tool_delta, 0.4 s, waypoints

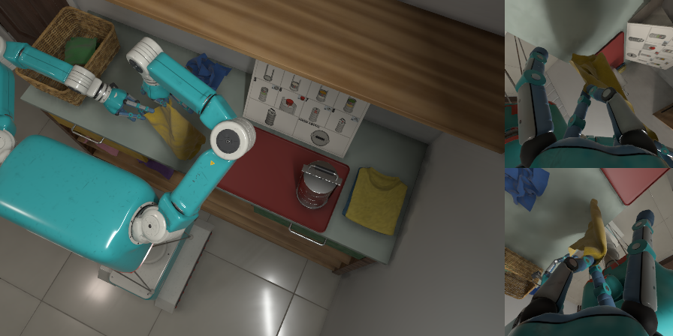R -259 975 567, 1 100 1, -41 1 -91, 0, tips 0 1 122, 83 0 119, 0 7 128, -76 0 122. L -375 1124 598, 71 67 -21, 30 -2 95, 0, tips 0 4 124, 75 0 122, 0 -3 127, -85 0 118. Base. Camera 1330, 0 94 34, 100 0 0

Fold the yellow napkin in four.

R501505508500500500501t500524479i502500498m500452457r500500500 L504502476502515499500t500472476i501500500m500544459r500500500
